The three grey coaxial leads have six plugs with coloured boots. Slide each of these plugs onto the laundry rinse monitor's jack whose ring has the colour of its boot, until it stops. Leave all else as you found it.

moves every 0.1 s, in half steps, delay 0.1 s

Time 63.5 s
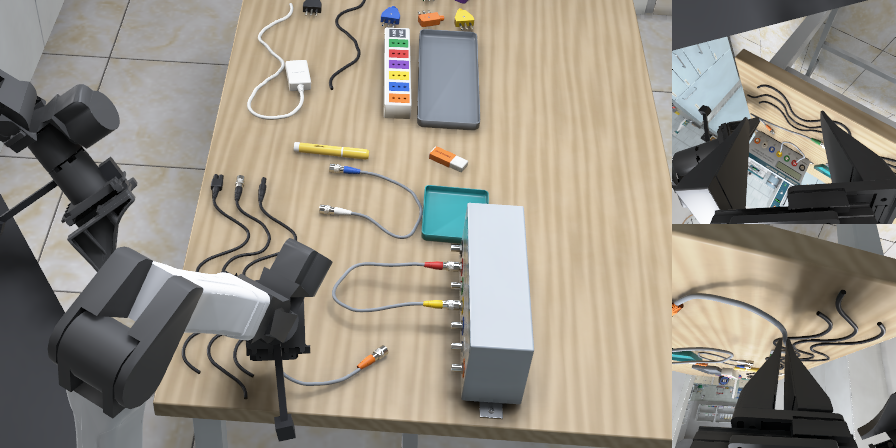C546 R483797479501573568400505496004 L430779499563569464493551586075

R492526498
hold
hold
R495508496
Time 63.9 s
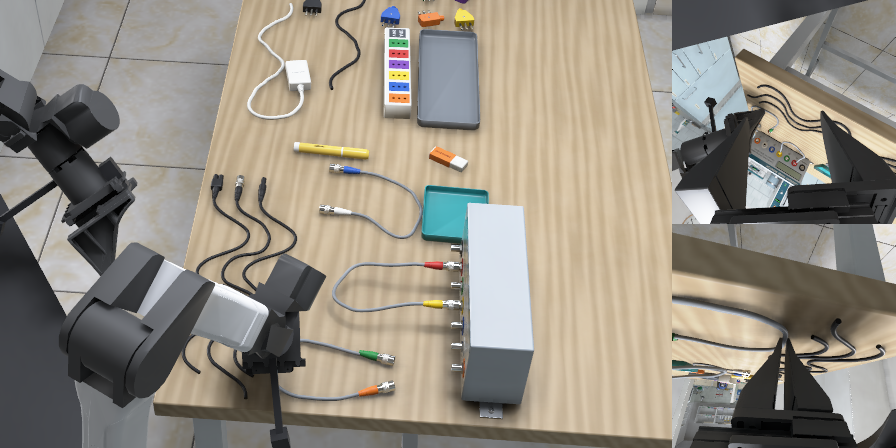C546 R482799479501574568400505496004 L430779499563569464493551586075

hold
hold
hold
hold
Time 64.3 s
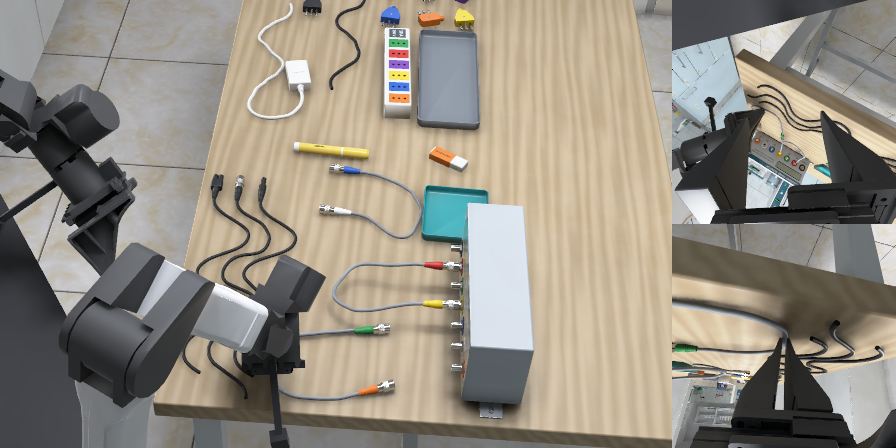C546 R482800479501574568400505496004 L430779499563569464493551586075

hold
hold
hold
hold
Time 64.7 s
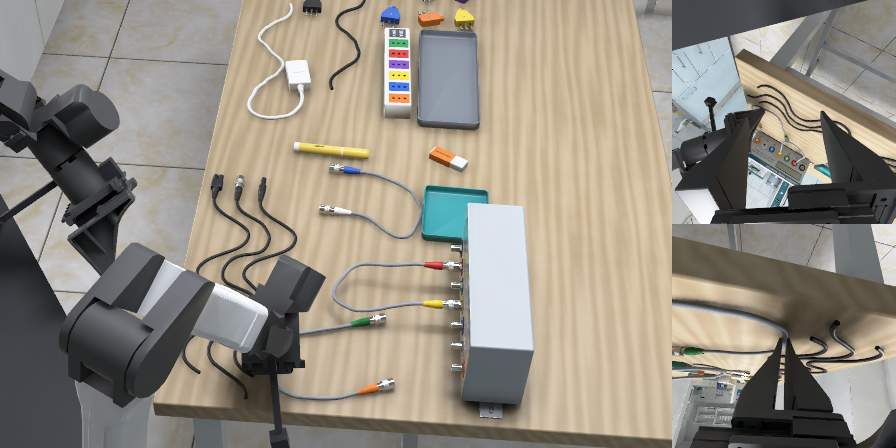C546 R482800479501574568400505496004 L430779499563569464493551586075

hold
hold
hold
hold
